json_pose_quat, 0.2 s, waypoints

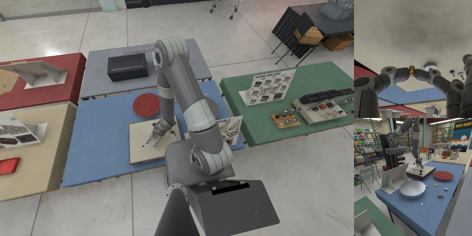R 359 254 122, 16 39 -91, -89 45 3, 7, tips 0 -18 158, 30 104 172, 0 12 160, -30 99 175. Base. Head -10 63. Camera 2 145 1027, 45 -8 -89, -17 -98 0
{"arm": {"position": [0.359, 0.254, 0.122], "rotation": [0.176, -0.510, 0.832, 0.128], "gripper": 0.007, "thumb": [0.000, -0.018, 0.158], "index": [0.030, 0.104, 0.172], "middle": [0.000, 0.012, 0.160], "ring": [-0.030, 0.099, 0.175]}, "base": [0.000, 0.000, 0.000], "head": [-0.176, 1.100]}

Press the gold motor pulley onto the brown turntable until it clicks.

{"arm": {"position": [0.357, 0.252, 0.128], "rotation": [0.176, -0.511, 0.832, 0.128], "gripper": 0.000, "thumb": [0.000, -0.013, 0.155], "index": [0.030, 0.099, 0.175], "middle": [0.000, 0.005, 0.156]}}
